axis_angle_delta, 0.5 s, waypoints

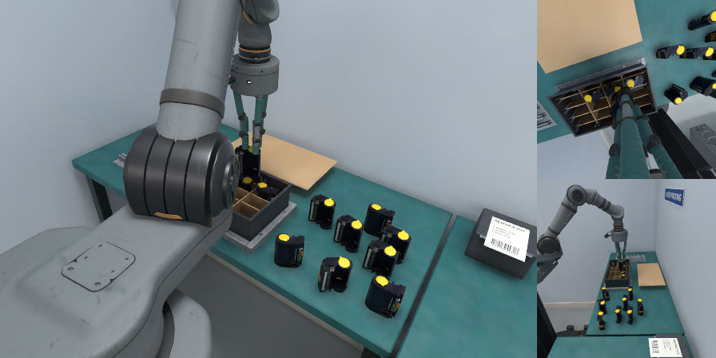R 574 192 192, 0 0 -100, 42 -91 0, 21. Base. Camera -7 -240 613, 68 45 -58, 57 -82 4

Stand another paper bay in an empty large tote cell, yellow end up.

position: 0.5 16.3 -1.6; rotation: 0.03 -0.02 -1.00 25.2; gripper: 1.7
